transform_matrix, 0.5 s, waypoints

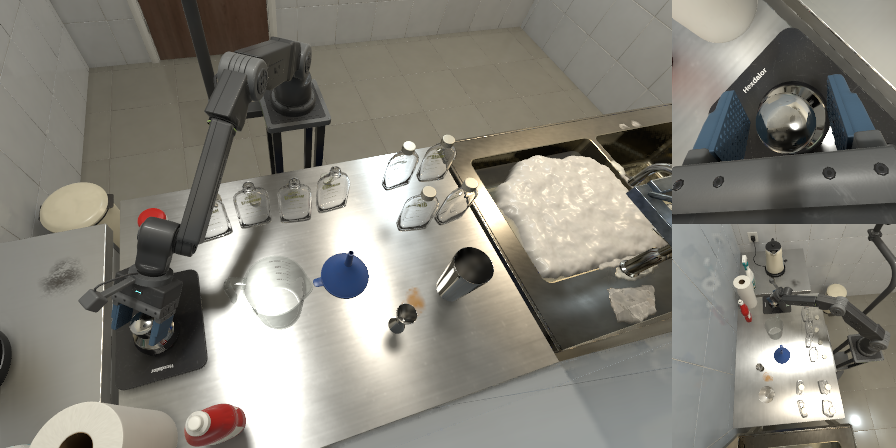R 587 -421 103, 56 -43 -71, -61 -79 0, 66. Camera 829 -180 770, -47 22 -86, 29 95 9
matrix: 0.561 -0.607 0.563 0.587 -0.428 -0.794 -0.431 -0.421 0.709 0.001 -0.705 0.103; gripper: 0.066

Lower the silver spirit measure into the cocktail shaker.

matrix: 0.577 -0.583 0.572 0.576 -0.414 -0.813 -0.411 -0.387 0.704 0.000 -0.710 0.154
